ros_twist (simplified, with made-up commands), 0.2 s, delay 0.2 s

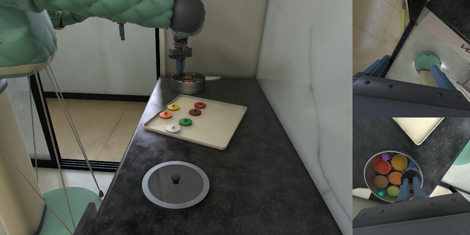R 722 154 107, 0 0 -100, -96 -28 0, 11. L 456 452 242, 0 0 -100, 0 -100 0, 110. Base. Camera 393 -1066 515, 22 85 -47, 97 -24 0

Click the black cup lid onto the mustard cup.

right_twist: {linear: {x: 0.016, y: 0.092, z: -0.035}, angular: {x: 0.00, y: 0.00, z: 0.00}}
right_gripper: {position: 0.006}
left_twist: {linear: {x: 0.000, y: 0.000, z: 0.000}, angular: {x: 0.00, y: 0.00, z: 0.00}}
left_gripper: {position: 0.110}
cmd_vel: {linear: {x: 0.000, y: 0.000}, angular: {z: 0.00}}
